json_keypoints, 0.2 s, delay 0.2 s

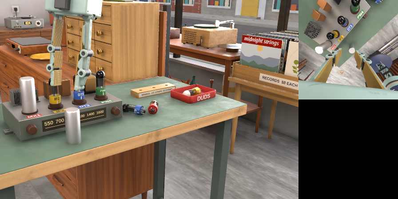R 884 -46 172, -5 17 -98, -83 -56 -5, 58. Camera 88 278 393, 76 -56 -31, -59 -81 2
{"arm": {"points": [890.2, -66.3, 290.0, 916.0, -24.6, 173.8, 851.5, -67.8, 170.0]}}

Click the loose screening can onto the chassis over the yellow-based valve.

{"arm": {"points": [860.8, -44.0, 257.2, 890.5, -17.9, 137.4, 831.2, -68.3, 137.0]}}
